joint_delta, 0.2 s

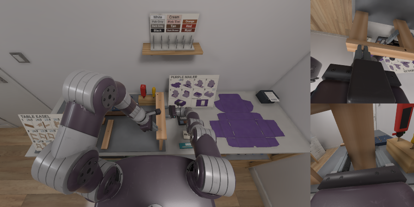R joints 10 115 7 12 -97 -97 -136, 531 -53 122, 1 100 -1, 100 -1 1, 70. L joints -20 5 42 114 -109 -28 -139, 320 -8 275, -1 -47 -88, 100 -3 1, 7. Torso joints 851. Base. Head -1 53. Camera 18 -3 919, 60 -1 -80, -2 -100 0

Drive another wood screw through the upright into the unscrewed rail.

R500498501501500499502490 L499498489507490498513499 B500500500
